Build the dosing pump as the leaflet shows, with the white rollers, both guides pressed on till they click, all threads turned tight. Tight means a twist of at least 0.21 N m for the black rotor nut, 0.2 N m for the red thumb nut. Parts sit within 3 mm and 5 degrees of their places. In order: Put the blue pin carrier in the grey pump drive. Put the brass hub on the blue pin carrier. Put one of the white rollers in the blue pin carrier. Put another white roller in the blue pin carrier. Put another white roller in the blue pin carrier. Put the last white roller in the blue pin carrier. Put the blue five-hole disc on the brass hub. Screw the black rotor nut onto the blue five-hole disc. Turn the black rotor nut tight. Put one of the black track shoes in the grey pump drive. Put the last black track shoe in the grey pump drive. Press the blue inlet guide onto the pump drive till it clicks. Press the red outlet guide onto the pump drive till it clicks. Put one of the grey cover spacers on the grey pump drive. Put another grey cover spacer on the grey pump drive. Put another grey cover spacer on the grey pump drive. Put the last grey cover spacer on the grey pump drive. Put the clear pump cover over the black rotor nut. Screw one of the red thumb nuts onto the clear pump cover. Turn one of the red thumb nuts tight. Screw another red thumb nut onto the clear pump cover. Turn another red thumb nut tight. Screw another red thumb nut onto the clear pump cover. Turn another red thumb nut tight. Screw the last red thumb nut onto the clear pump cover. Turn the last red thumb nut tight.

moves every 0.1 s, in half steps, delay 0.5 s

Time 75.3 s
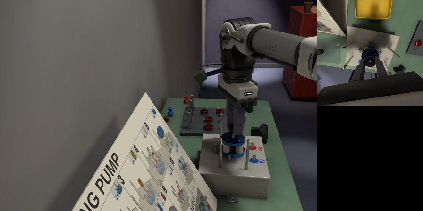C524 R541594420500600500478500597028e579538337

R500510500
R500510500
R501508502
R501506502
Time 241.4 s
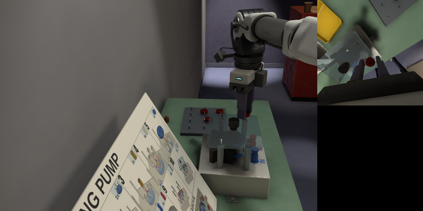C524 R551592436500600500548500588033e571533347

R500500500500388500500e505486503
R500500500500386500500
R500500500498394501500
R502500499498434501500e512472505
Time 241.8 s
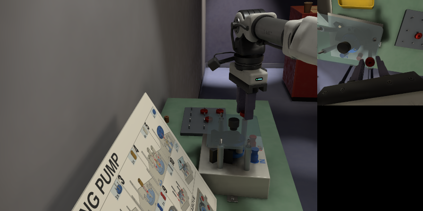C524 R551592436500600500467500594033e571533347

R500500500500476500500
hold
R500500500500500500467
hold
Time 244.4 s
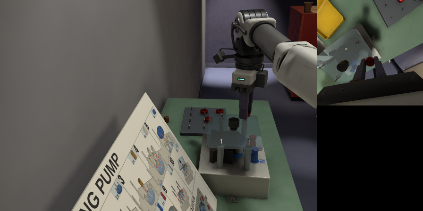C524 R551592436500600500559500580024e566547347

R498498501500614500500e502494499
R498498501500614500500e501496502
R498498501499614498500e501492502
R498498501499614498500e499498502
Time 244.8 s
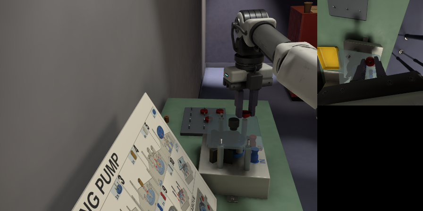C524 R551592436500600500599500510024e566547347

R498498501500614500500e499502502
R498498501498614501500e500494500
R498498501498614501500
R498498501500614500500e501494502
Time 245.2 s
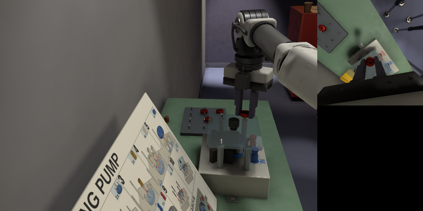C524 R551592436500600500574500433024e566547347

R498498501500614500500e501494502
R498498501498612501500
R498498501498612501500
R498496501500606500510
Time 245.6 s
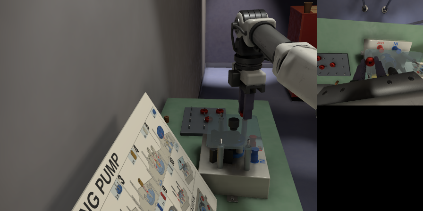C524 R551592436500600500500500400024e566547347

R498496501500568500509
hold
R500498500500504500500
hold
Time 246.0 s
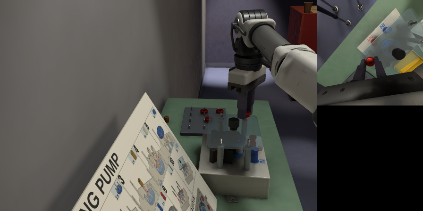C524 R551592436500600500426500433024e565549347

hold
hold
hold
R500500500500454500500
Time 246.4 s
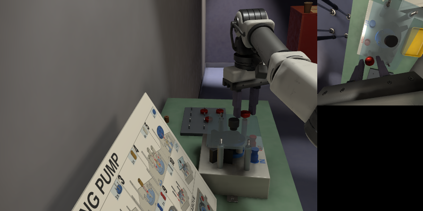C524 R551592436500600500405500468033e563554348

R500500500500406500500
R500500500501388502500
R500500500501388502500
R500500500500388500500e517452493
R500500500502386499500
R500500500500386500500
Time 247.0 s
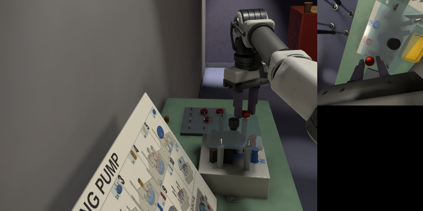C524 R551592436500600500415500447033e564553348

R500500500500388500500
R500500500500388500500
R500500500502386499500e512474499
R500500500501386502500e506488498
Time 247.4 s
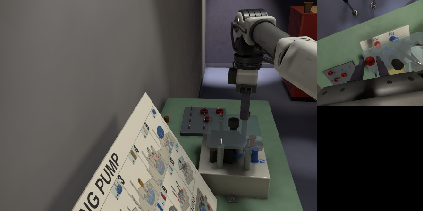C524 R551592436500600499482499402033e567544347

R500500500501388502500e502500499
R500500500500388500500e501500498
R500498500500388500500e496510499
R500500500500386500500e500500500
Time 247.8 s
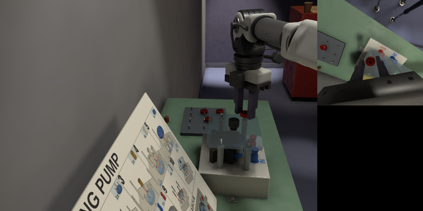C524 R551592436500600499561499421033e570534347

R500500500501386502500e499506498
R500500500501388502500e502494501
R500500500500388500500e498504501
R500500500500386500500e502496499
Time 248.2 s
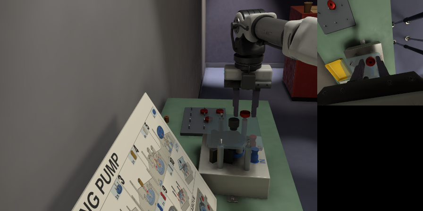C524 R551592436500600500600500492033e571533347

R500500500500386500500e498504501
R500500500500388500500e502494499
R500500500501388502500e498504501
R500500500499386502500e502494499
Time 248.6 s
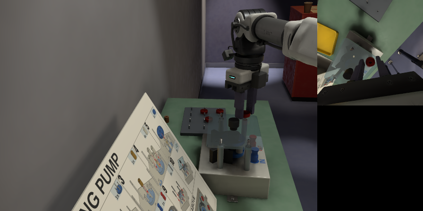C524 R551592436500600500573500568033e571533347

R500500500500386500500e498504501
R500500500500388500500e502494501
R500500500500388500500e502494501
R500500500500386500500e504492499
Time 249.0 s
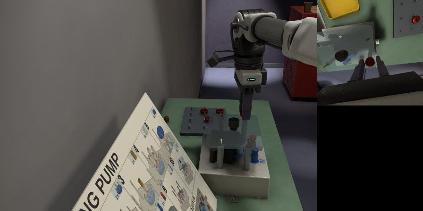C524 R551592436500600500498500600033e571533347

R500500500500394500500
R500500500500434500500
R500500500500476500500
R500500500500496500500
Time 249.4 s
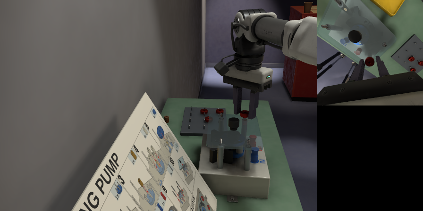C524 R551592436500600500425500566033e571533347

R500500500500500500467
hold
hold
hold
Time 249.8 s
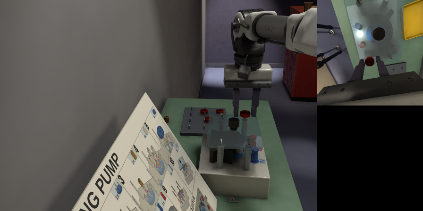C524 R551592436500600500401500511033e572529348

hold
hold
hold
hold
R498500499500546500500e489526497
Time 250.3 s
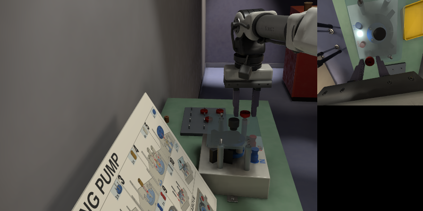C524 R551592436500600500401500510032e573528348

R498500499500592500500
R498500499500612500500
R498500501500614500500e481548499
R498500501500614500500
R496500499500614500500
